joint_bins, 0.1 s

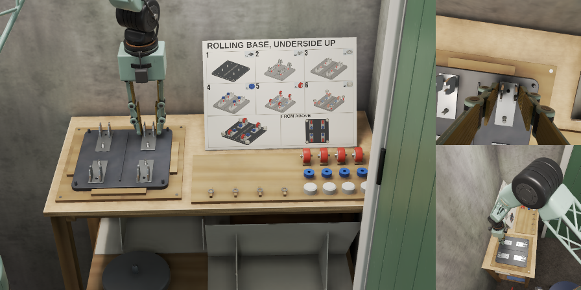R joints 27 47 104 0 29 -27, 716 -354 57, 0 0 -100, 1 -100 0, 42. Torso joints 145. Base. Camera -916 -569 1145, 81 1 -58, 0 -100 -2

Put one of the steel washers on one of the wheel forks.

128 124 128 128 132 128 61 128 128 128 128
